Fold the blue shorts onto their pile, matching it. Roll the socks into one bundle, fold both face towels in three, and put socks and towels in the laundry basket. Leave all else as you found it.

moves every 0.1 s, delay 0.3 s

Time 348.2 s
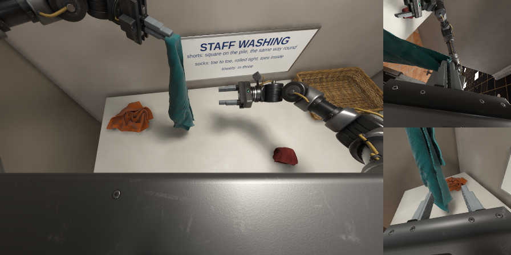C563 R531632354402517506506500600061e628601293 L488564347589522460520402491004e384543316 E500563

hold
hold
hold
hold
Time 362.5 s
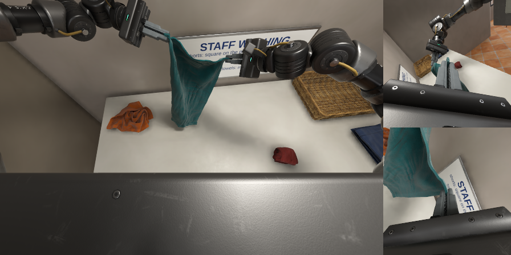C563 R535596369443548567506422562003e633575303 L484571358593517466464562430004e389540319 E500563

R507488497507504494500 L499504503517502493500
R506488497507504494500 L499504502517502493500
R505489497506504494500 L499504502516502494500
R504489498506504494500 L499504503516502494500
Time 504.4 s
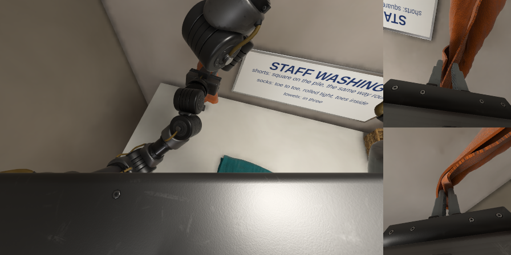C563 R516562377489515598456588482007e545496312 L522604365540522589409500541021e454636278 E500563

L503502507
L503501506
L502502504
L501501502
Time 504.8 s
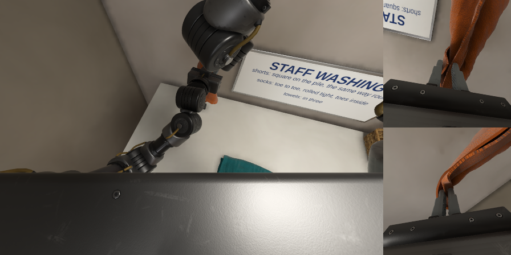C563 R516562377489515598456588482007e545496312 L523605368540522589409500541021e455635279 E500563

hold
hold
hold
hold
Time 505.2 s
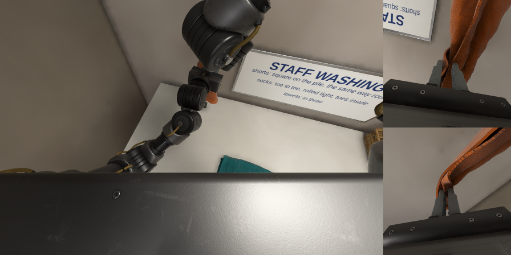C563 R516562377489515598456588482007e545496312 L524605369540522589409500541021e455635280 E500563

hold
hold
L500500499
L500499497
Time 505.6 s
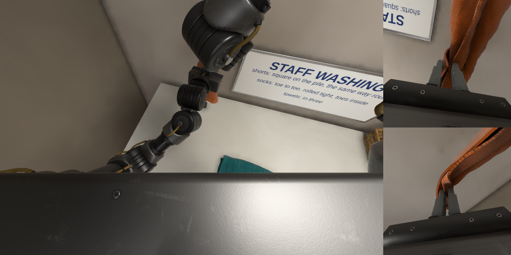C563 R516562377489515598456588482007e545496312 L524605369540522589409500541021e455635280 E500563

L499499496
L499499496
hold
hold
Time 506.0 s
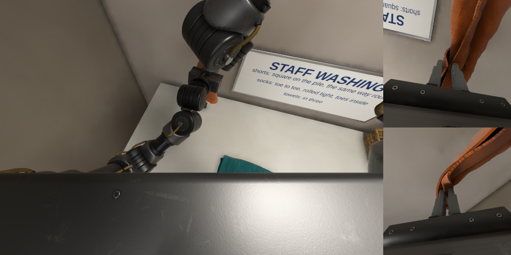C563 R516562377489515598456588482007e545496312 L524605368540522589409500541021e455635279 E500563

hold
L500500500500500500495
hold
L501500500
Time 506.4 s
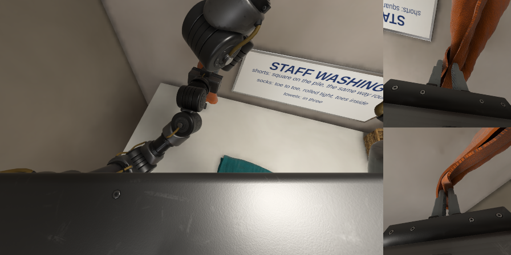C563 R516562377489515598456588482007e545496312 L524605368540522589409500541021e455635279 E500563

hold
L500500500500500500495
L500500500
hold
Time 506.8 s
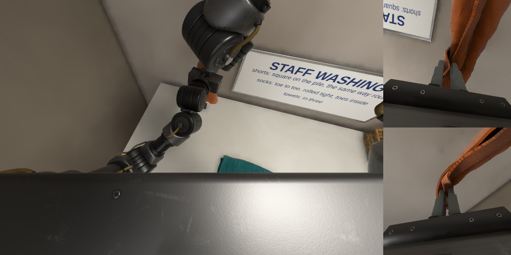C563 R516562377489515598456588482007e545496312 L524605368540522589409500541016e455635279 E500563

hold
L500500500500500500495
L500500500500500500495
hold
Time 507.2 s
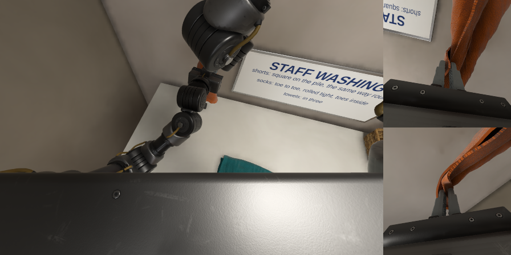C563 R516562377489515598456588482007e545496312 L524605368540522589409500541011e455635279 E500563

hold
hold
hold
hold
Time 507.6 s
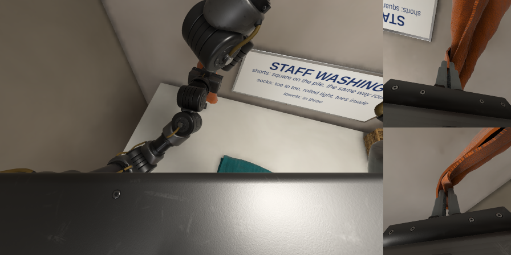C563 R516562377489515598456588482007e545496312 L524605368540522589409500541004e455635279 E500563

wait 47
L501499499500500500497
hold
hold
L500500500500500500504
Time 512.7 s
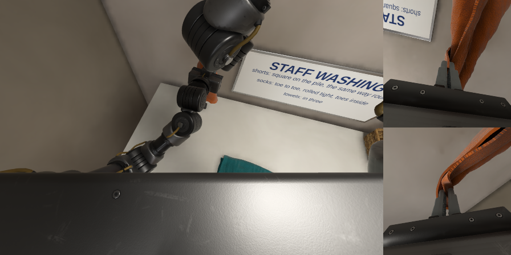C563 R516562377489515598456588482007e545496312 L524605368540522589409500541004e455635279 E500563

hold
hold
hold
hold
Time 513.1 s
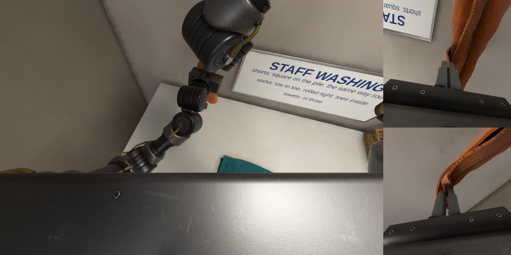C563 R516562377489515598456588482007e545496312 L524605368540522589409500541003e455635279 E500563

hold
hold
hold
hold
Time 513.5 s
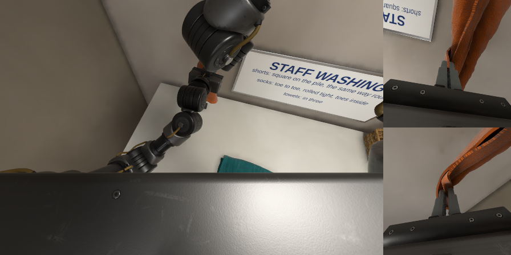C563 R516562377489515598456588482007e545496312 L524605368540522589409500541003e455635279 E500563

hold
hold
hold
hold
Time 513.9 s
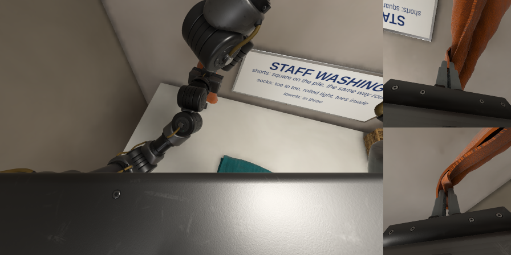C563 R516562377489515598456588482007e545496312 L524605368540522589409500541003e455635279 E500563

hold
hold
hold
hold
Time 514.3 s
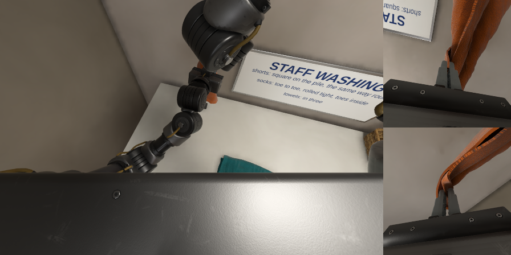C563 R516562377489515598456588482007e545496312 L524605368540522589409500541003e455635279 E500563

hold
hold
hold
hold
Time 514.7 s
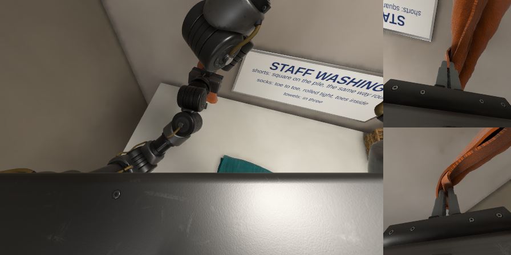C563 R516562377489515598456588482007e545496312 L524605368540522589409500541003e455635279 E500563

hold
hold
hold
B500500493
B500500480
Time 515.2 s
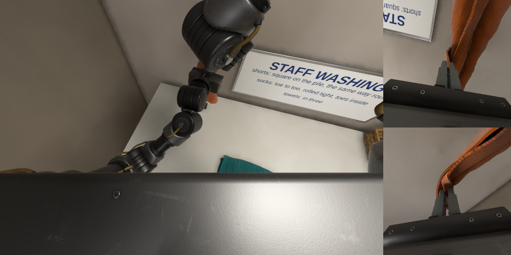C563 R516562377489515598456588482007e545496312 L524605368540522589409500541003e455635279 E500563

B500500463
R503500500 B500500448
R505500499 L504500499 B500500437
B500500430
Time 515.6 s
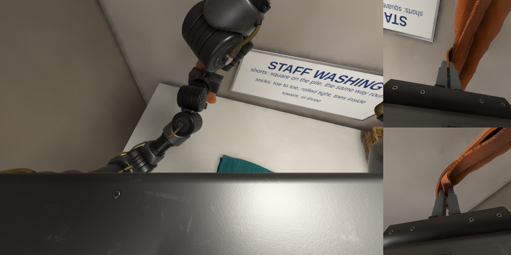C563 R516562377489515598456588482007e548496312 L524605368540522589409500541003e457635280 E500563

R502499499 B500500428
R500499499500501500500 B500500426
B500500430
B500500438
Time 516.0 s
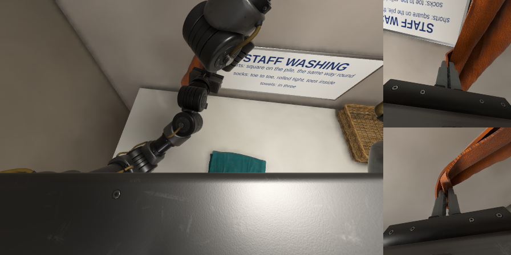C563 R516562376489515598456588482007e548496311 L524605368540522589409500541003e457635280 E500563

R499499500 B500500450
B500500464
B500500479
R497500500 L497500500
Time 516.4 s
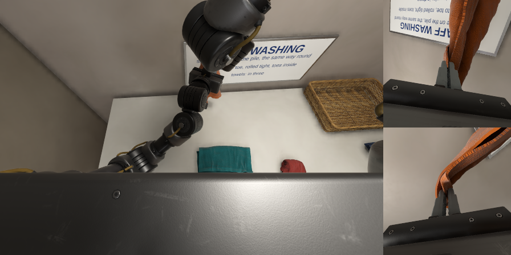C563 R516562376490515598456588482007e546496312 L524605368540522589409500541003e456635280 E500563

R496500500
L497500500
hold
hold
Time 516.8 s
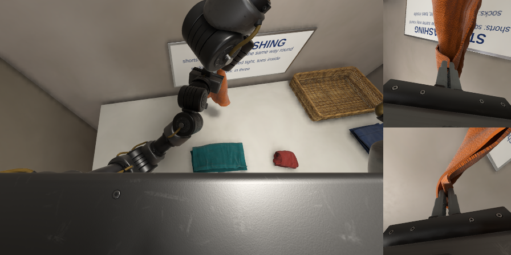C563 R516562377490515598456588482007e545496312 L524605368540522589409500541003e455635279 E500563

hold
hold
R500500499500498503497e507497501 L497500498501501502492
R499500499499495506500e514494499 L494501497502502503500
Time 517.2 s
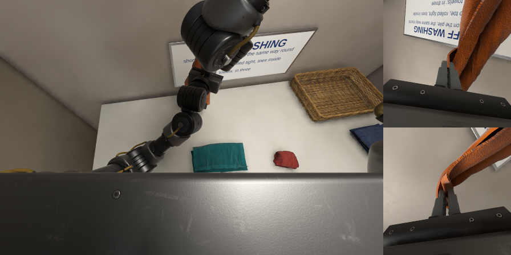C563 R516562377490515598456588482007e545496312 L524605368540522589409500541003e455635279 E500563

R501500499499494508500e517491498 L492501496502503504500
R502500498498495509500 L492501496502504505500
R502500498498495510500 L491501495502504506500
R501500498497495511500e542504509 L491501496503504506500
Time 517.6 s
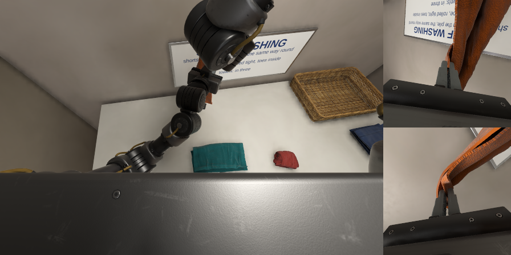C563 R516562376486515598453586480006e549494312 L523606367541522589409497542003e452636279 E500563

R501501498497496512500 L491501496503504506500
R502501499496496512500 L490501496503504507500
R501501498496496513500 L489500495503504507500
R501500497496496513500 L488499494504504507500
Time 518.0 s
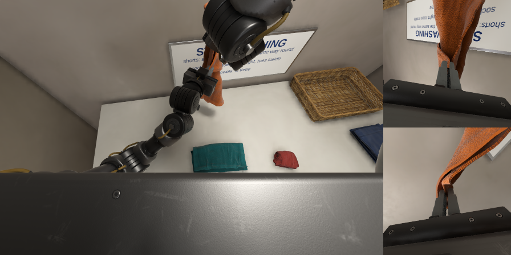C563 R516563376478516596443578474006e562495315 L519606366543522587412489546003e445636279 E500563

R501500496495496514500 L488499494504504507500
R502500497494496514500 L488499494504504508500
R502500497494496515500 L487498495504504509500
R502500497494497515500 L487497495504504509500
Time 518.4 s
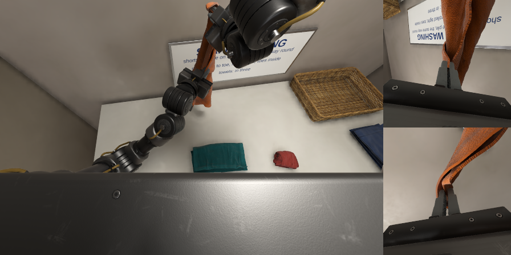C563 R517563375471517594433566467006e580499317 L515606364546523586416479550003e437637280 E500563

R501500497494497515500 L487497496504504508500
R500500496493497515500 L486497496504504508500
R500500496492498515500 L485495496505505509500
R501500496492498516500 L485494495505505509500
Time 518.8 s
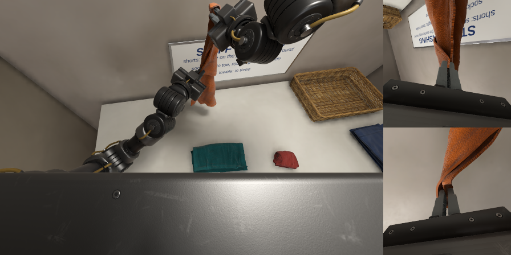C563 R518563375464518592423549460006e599508317 L510606362547524585422467553003e428635281 E500563

R501500497492498516500 L485494495505505509500
R503502497491499516500e522516495 L486495496505504509500
R503500498491499517500 L487493497505504510500
R502501497490500517500 L487493497505504510500
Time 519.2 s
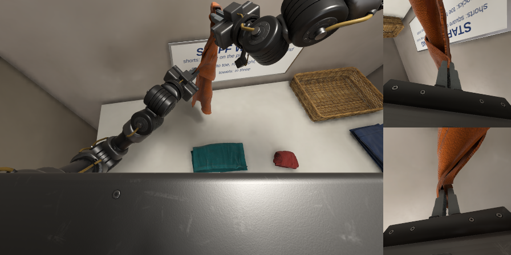C563 R519564374458519589416528454006e610516316 L504604360550524583429456555003e418632284 E500563

R502500497490500516500e512507495 L486491497505504510500
R501500497490500516500 L486492498505505510500
R502501497490500516500 L486491498506505510500
R502501497489501517500e510505496 L487490499506505510500
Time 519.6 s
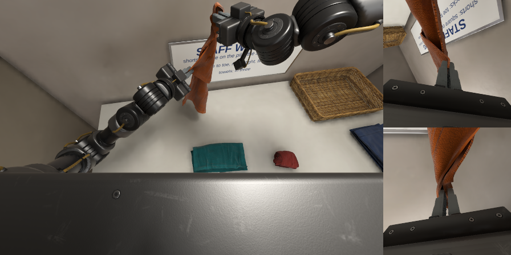C563 R519564373453521586413504451006e615520314 L499601359551525582439443555003e408626289 E500563

R503501498489501516500 L488490499506504510500
R503500498489502516500 L488488500505504510500
R503501497489502516500 L488489500505504510500
R503501497489502515500 L488488501505504509500
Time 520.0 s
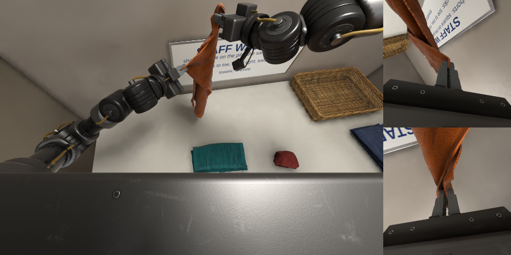C563 R520564372449522583414478453006e619522313 L494597358552525581450432553003e397616295 E500563

R503501497489502515500 L489488502506504509500
R502501497489503515500 L490487502506504510500
R502501497489504515500e503498497 L490487502505503510500
R503501498489504515500 L491486502505503509500
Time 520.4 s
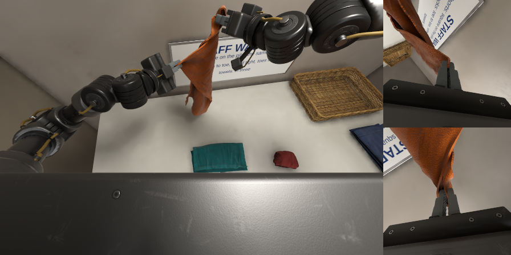C563 R522565371446524581420455460006e622524311 L489593359553526581462423550003e389604301 E500563

R503500498489504515500 L491486503505503509500
R502500497489504514500 L492486504505504509500
R502500497489504514500 L493485504505503509500
R502501497490504513500 L495486504505503509500
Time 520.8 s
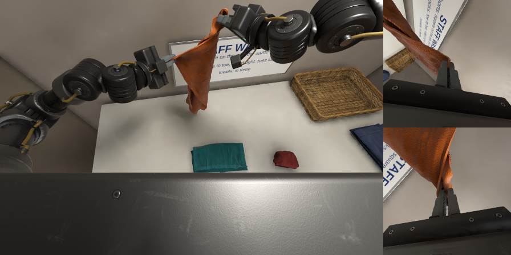C563 R522565370445525580430435472006e623524310 L486588360553527580474415546003e384591306 E500563

R503501498490504513500 L495485504505503508500
R503501498490504512500e500496498 L495486504505503508500
R502500498491504512500 L495486504505503508500
R502500498491504512500 L496486504505502508500
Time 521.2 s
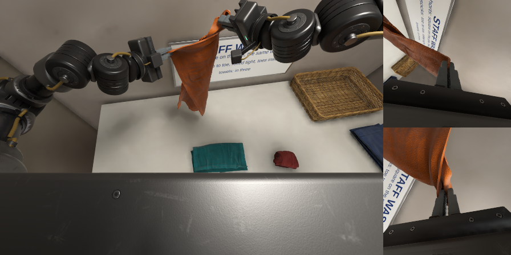C563 R523565369445526579442420486006e624524309 L483582361553528580486410541003e382581309 E500563

R502501498491504512500 L497486504504502508500
R502501498491504511500 L498487504504502507500
R502501498492504510500 L499487504504503507500
R502500498493504510500 L499488504504503507500
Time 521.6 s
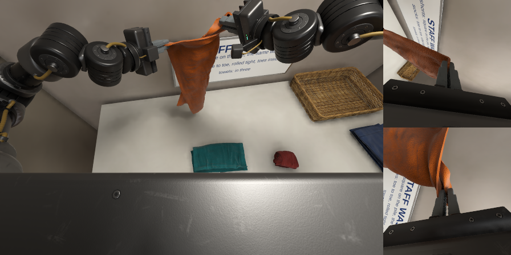C563 R524566368445527579455411499006e625523309 L481577363553528580497407535003e381573311 E500563

R502500498493504509500 L499487504504502506500
R502500498493503509500e501495497 L500489504504502505500
R501500499493503508500 L501489504503502505500
R501500499494503508500 L501490503503502505500
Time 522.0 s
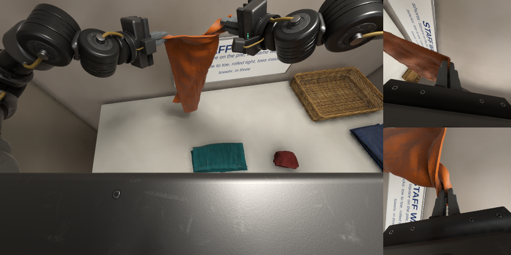C563 R525566368445528579468406511006e625523308 L481572364553529579507405531003e381567313 E500563

R501500499494503507500 L500490503503501505500
R502501498495503507500 L500493503503501504500
R501500499 L500494502502501503500
hold
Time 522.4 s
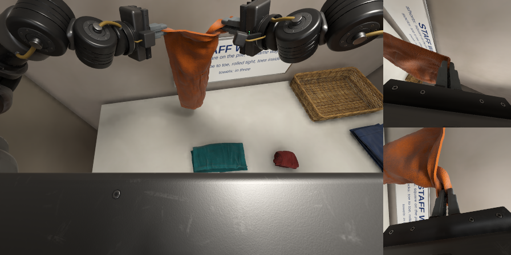C563 R525566367445529578478405520006e625521308 L481568366553529579513404526003e382563314 E500563

L500499500
hold
hold
hold
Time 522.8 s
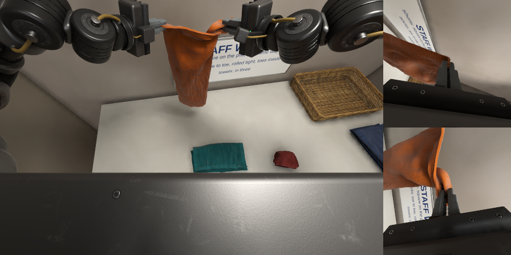C563 R526566367446529579483404524006e625521307 L481566367553529579517404524003e383562315 E500563

hold
R502500500
R503501501
hold
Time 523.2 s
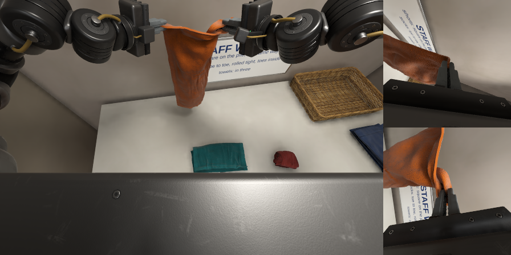C563 R526566367446529579483404524006e625521307 L481566367553529579517404524003e383562315 E500563

hold
hold
hold
hold
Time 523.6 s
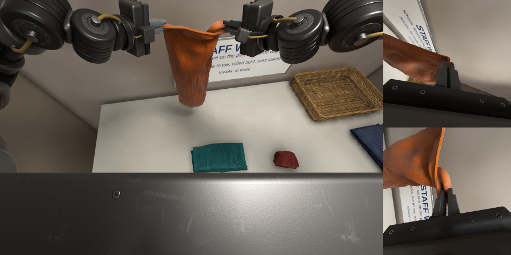C563 R526567367446529579483404524006e626522307 L481566367553529579517404524003e383562315 E500563

hold
hold
hold
hold
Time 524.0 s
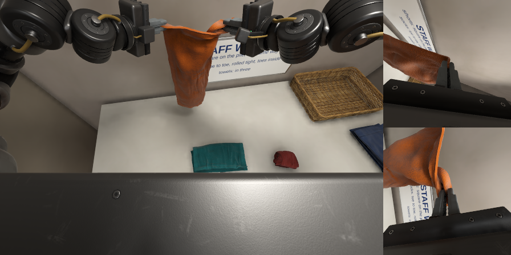C563 R526567367446529579483404524006e626522307 L481566367553529579517404524003e383562315 E500563

hold
hold
hold
hold
